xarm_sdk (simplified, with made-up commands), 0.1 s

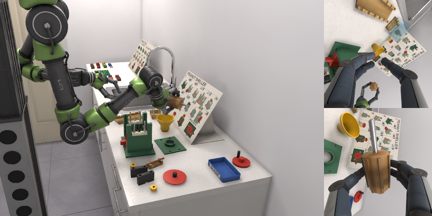R 567 -111 248, 74 54 -40, 33 22 92, 45, tips 0 -31 144, 12 31 146, -12 31 146. L 359 170 205, 75 -13 -64, 60 55 59, 13, tips 0 16 146, 12 -15 147, -12 -14 147. Base. Camera 124 -1182 709, 31 86 -39, 94 -33 3
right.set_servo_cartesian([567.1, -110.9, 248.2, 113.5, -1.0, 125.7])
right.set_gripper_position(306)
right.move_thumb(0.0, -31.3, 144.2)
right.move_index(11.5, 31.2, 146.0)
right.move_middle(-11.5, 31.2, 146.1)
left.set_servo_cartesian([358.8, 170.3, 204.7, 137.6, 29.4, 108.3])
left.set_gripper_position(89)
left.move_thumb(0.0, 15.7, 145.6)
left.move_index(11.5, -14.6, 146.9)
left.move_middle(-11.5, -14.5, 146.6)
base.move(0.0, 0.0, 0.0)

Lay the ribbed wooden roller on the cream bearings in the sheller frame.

right.set_servo_cartesian([530.6, -96.9, 252.0, 118.2, 14.4, 144.6])
right.set_gripper_position(208)
right.move_thumb(0.0, -7.2, 136.3)
right.move_index(11.5, 8.2, 139.3)
right.move_middle(-11.5, 8.2, 139.4)
left.set_servo_cartesian([358.9, 170.4, 204.9, 137.6, 29.4, 108.3])
left.set_gripper_position(87)
left.move_thumb(0.0, 15.6, 145.9)
left.move_middle(-11.5, -14.8, 146.5)
base.move(0.1, 0.0, 0.0)
